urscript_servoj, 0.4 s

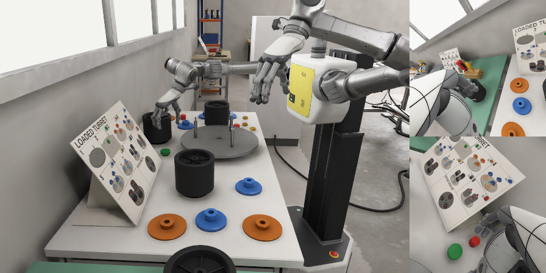R joints 82 30 -58 69 -118 71 -146, 739 34 138, -1 -1 -100, 94 35 -2, 75, tips 11 5 134, 26 96 136, 6 96 135, -11 43 72. L joints 57 109 -28 115 87 -89 60, 508 550 386, -1 0 -100, -84 -54 0, 104, tips 9 10 133, 25 -112 135, 7 -113 135, -11 -113 131. Torso joints 668. Base. Camera 815 1242 568, -18 -91 -38, -98 19 0
servoj([1.4302, 0.5240, -1.0059, 1.2069, -2.0645, 1.2370, -2.5508]) # right
rq_move(70) # right
set_thumb([0.011, 0.005, 0.134]) # right
set_index([0.026, 0.096, 0.136]) # right
set_middle([0.006, 0.096, 0.135]) # right
set_ring([-0.011, 0.043, 0.072]) # right
servoj([0.9884, 1.9038, -0.4892, 2.0071, 1.5159, -1.5590, 1.0537]) # left
rq_move(0) # left
set_thumb([0.009, 0.010, 0.133]) # left
set_index([0.025, -0.112, 0.135]) # left
set_middle([0.007, -0.113, 0.135]) # left
set_ring([-0.011, -0.113, 0.131]) # left
set_torso([0.668])
set_base([0.000, 0.000, 0.0000])

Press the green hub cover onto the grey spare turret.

servoj([1.3912, 0.4377, -1.0342, 1.0736, -2.0916, 1.1139, -2.6341]) # right
set_middle([0.006, 0.097, 0.135]) # right
servoj([0.9819, 1.9146, -0.4932, 2.0184, 1.5162, -1.5437, 1.0602]) # left
